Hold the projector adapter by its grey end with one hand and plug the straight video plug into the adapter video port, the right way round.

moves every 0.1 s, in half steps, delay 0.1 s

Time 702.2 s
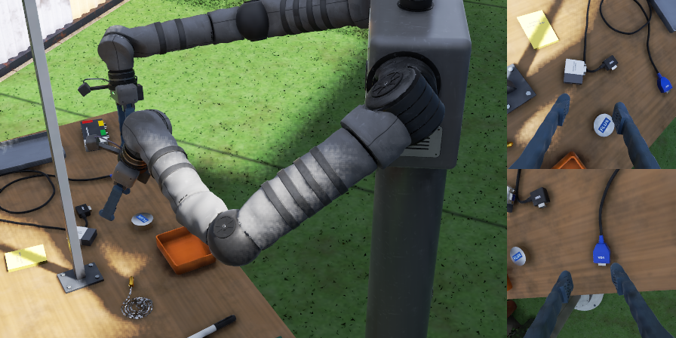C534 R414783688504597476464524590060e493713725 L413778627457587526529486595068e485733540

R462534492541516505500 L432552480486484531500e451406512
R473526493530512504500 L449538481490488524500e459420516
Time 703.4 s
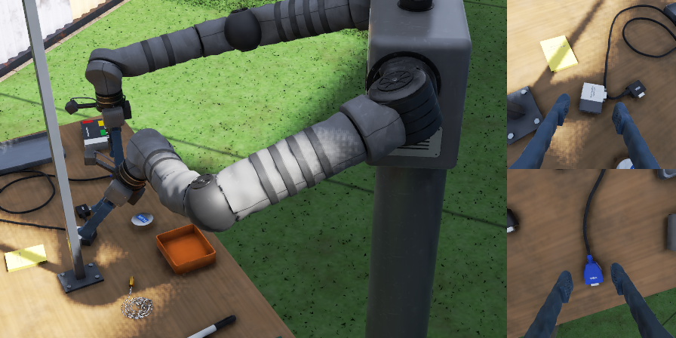C534 R407790687500600500473500596060e487711708 L400787623440579513521500598068e476716543

R502538501 L495540504500502500500
R502534499 L495534504
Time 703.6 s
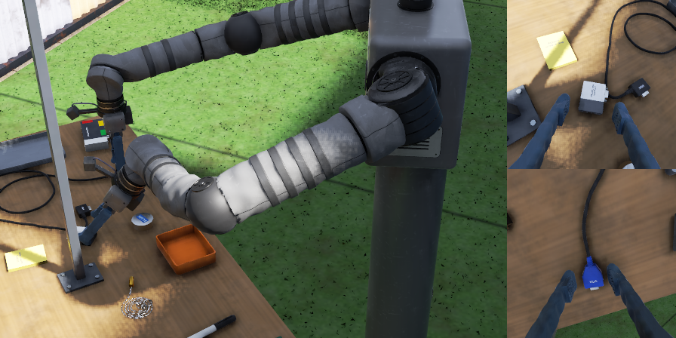C534 R408794687500600500472500596049e487713706 L400792624440579513521500598063e477718544

R500528500 L494530502e501510510
R499520498 L496520501
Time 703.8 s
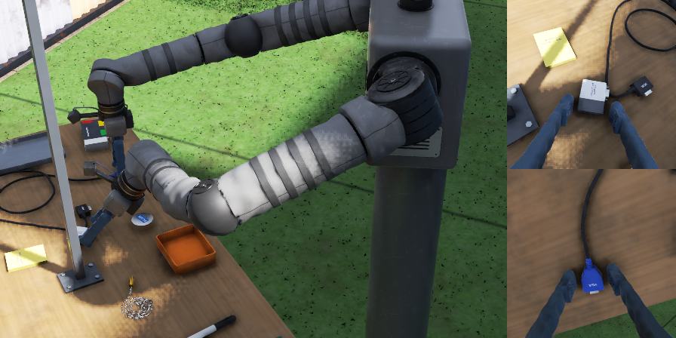C534 R408797687500600500472500596049e487714705 L399795624440579513522500598057e477720545

R500510500
R500504500
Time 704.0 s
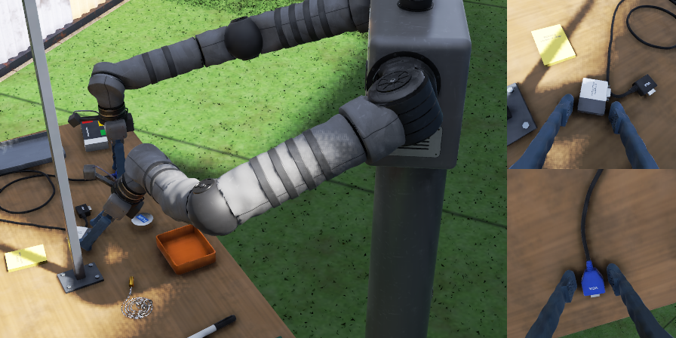C534 R408799687500600500472500596049e487715704 L399797624440579513522500598057e477720546

R500502500500500500460 L500500500500500500460
R501500502500500500460 L500500500500500500460
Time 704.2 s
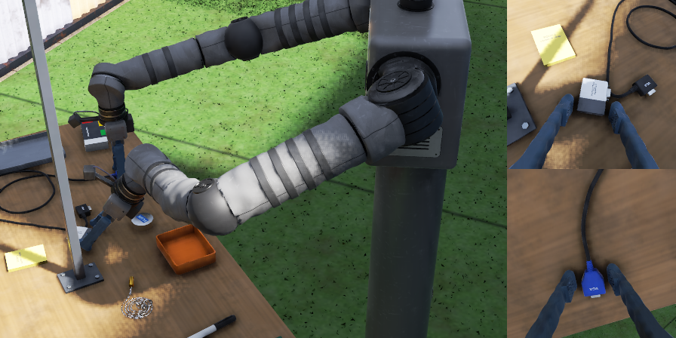C534 R408799687500600500472500596049e487715704 L399797624440579513522500598057e477720546

R500500500500500500460 L500500500500500500460
hold
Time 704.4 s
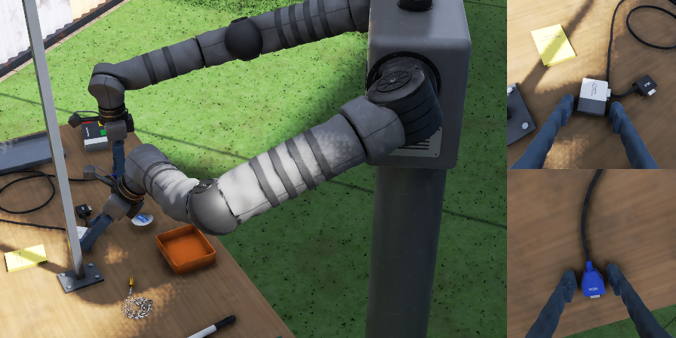C534 R408799687500600500472500596049e487715703 L399797624440579513522500598057e477720546

hold
R500500500500500500460 L500500500500500500460
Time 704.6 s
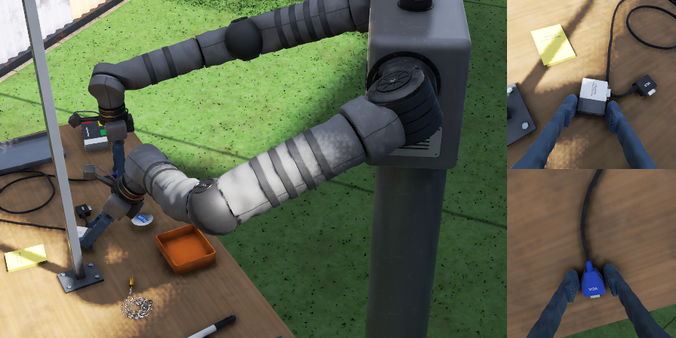C534 R408799687500600500472500596033e487715704 L399797624440579513522500598041e477720546

L500500500500500500490
L500500500500500500490
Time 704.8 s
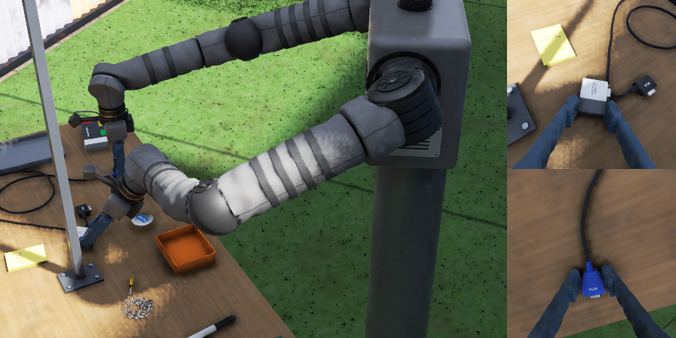C534 R408799687500600500472500596032e487715704 L399797624440579513522500598040e477720546

L500500500500500500490
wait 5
R500478500500506500500 L502486506
R500460500500516500500 L505472511
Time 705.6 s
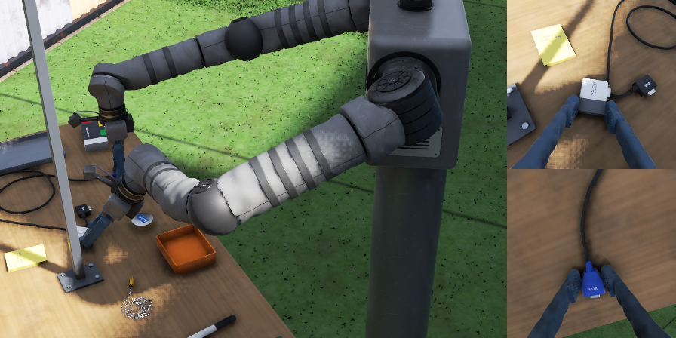C534 R408799687500600500472500596032e487715704 L399797624440579513522500598040e477720546

R502450501500540500500 L510462522
R504460501500562500500 L518462532500498500500e485474515
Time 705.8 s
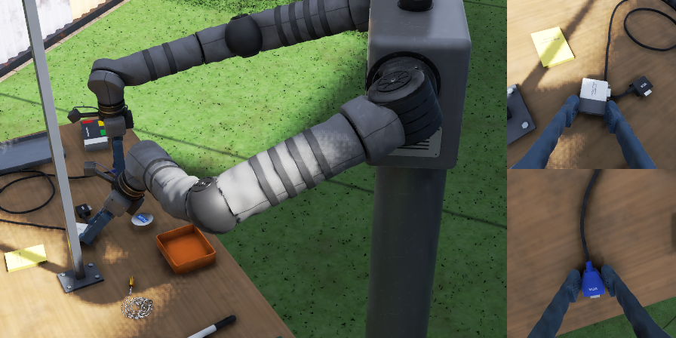C534 R407796687500600500475500597032e487714706 L399795625440579514522500598040e477719546

R504470501500580500500 L525466549e482468530
R505480503500590500500 L532470561500496500500e477464544
